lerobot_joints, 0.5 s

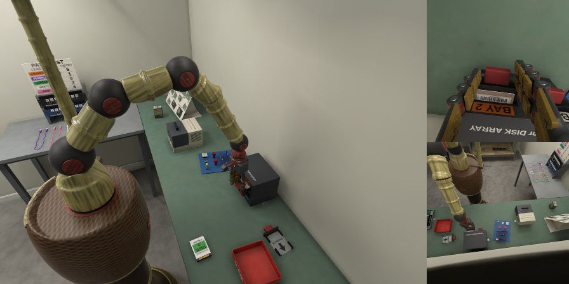R joints -18 43 27 82 1 25 -9, 625 200 138, 4 2 -100, -44 90 0, 55. Torso joints 486. Base. Camera 417 -609 1036, 8 79 -60, 99 -12 -2
{"j1.pos": -18.3, "j2.pos": 43.5, "j3.pos": 27.2, "j4.pos": 81.5, "j5.pos": 1.3, "j6.pos": 24.9, "j7.pos": -9.1, "grip.pos": 42, "t1.pos": 486.4, "forward.pos": 0.0, "left.pos": 0.0, "turn_left.pos": 0.0}

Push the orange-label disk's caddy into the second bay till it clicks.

{"j1.pos": -18.1, "j2.pos": 47.4, "j3.pos": 24.8, "j4.pos": 76.0, "j5.pos": 1.2, "j6.pos": 28.7, "j7.pos": -9.1, "grip.pos": 42, "t1.pos": 486.4, "forward.pos": 0.0, "left.pos": 0.0, "turn_left.pos": 0.0}
